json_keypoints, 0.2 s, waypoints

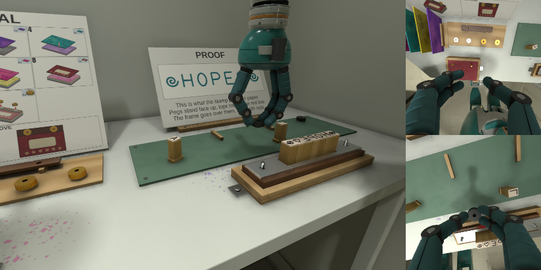R 468 -282 877, 0 0 -100, -19 -98 0, 16, tips 0 -17 145, 12 16 146, -12 17 146. L 436 137 1055, 0 0 -100, 0 -100 0, 34, tips 0 26 145, 12 -25 146, -12 -25 146. Base. Camera 185 -39 989, 84 -39 -38, -42 -91 0
{"right": {"points": [467.2, -282.4, 997.3, 471.0, -264.5, 877.3, 464.2, -300.1, 877.2], "thumb": [0.0, -17.2, 144.9], "index": [11.5, 15.8, 146.2], "middle": [-11.5, 16.6, 146.1]}, "left": {"points": [436.2, 136.9, 1175.3, 435.7, 110.2, 1055.2, 435.7, 163.8, 1055.3], "thumb": [0.0, 26.2, 145.3], "index": [11.5, -24.6, 146.2], "middle": [-11.5, -24.6, 146.2]}, "base": [0.0, 0.0, 0.000]}

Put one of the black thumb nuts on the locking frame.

{"right": {"points": [426.1, -254.4, 1010.3, 431.8, -245.2, 890.3, 421.2, -263.8, 890.2], "thumb": [0.0, -11.2, 142.4], "index": [11.5, 10.8, 144.7], "middle": [-11.5, 11.2, 144.6]}, "left": {"points": [436.0, 136.9, 1176.8, 435.9, 109.7, 1056.8, 435.8, 164.0, 1056.8], "thumb": [0.0, 25.6, 145.3], "index": [11.5, -24.9, 146.3], "middle": [-11.5, -24.9, 146.3]}}
